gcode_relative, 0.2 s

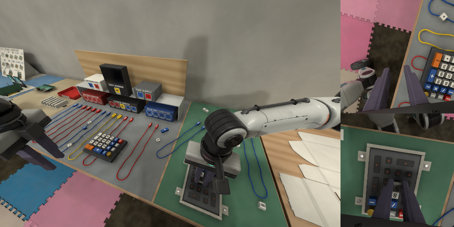R 298 -142 55, 1 0 -100, 46 89 0, 17. L 398 336 126, 0 0 -100, 100 -9 0, 29. Base. Head -8 39. Camera 155 -12 480, 77 -11 -63, -14 -99 0

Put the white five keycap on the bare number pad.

T1 G91 G1 X0.6 Y-0.8 Z-6.4 A0.0 B0.0 C0.0 S0.5
